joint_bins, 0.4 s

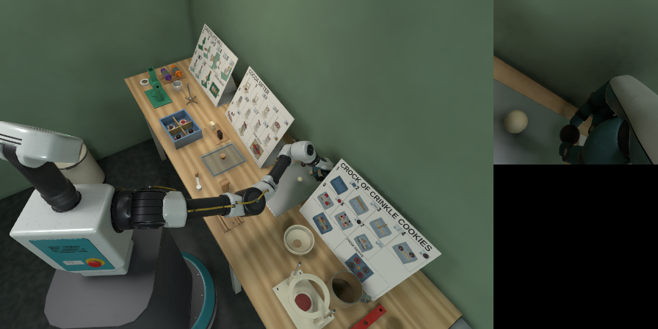R joints 27 58 50 14 -69 43, 339 -806 49, -24 -10 -97, 29 -96 3, 9, tips 15 30 125, 15 65 125, 7 43 69, -10 40 61, -21 40 55. Torso joints 295. Base. Camera -345 -441 1072, 60 -3 -80, -4 -100 0

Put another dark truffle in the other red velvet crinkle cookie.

111 155 190 155 77 143 0 128 128 128 128 128 128 128 128 127 128 128 128 128 128 128 128 128 128 128
